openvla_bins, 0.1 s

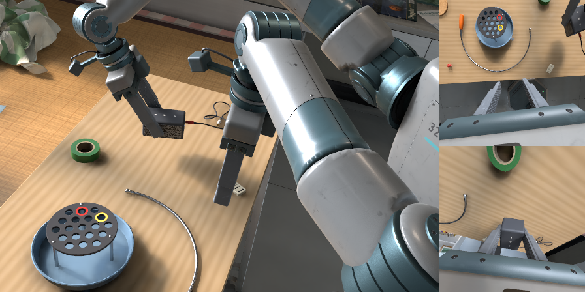R -136 -52 1118, 40 71 58, 1 -63 77, 55. L 12 57 806, -19 74 65, 21 -61 76, 61. Camera 755, 12 -77 -63

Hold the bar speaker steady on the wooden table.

131 133 122 125 138 137 89 127 127 138 127 137 136 111
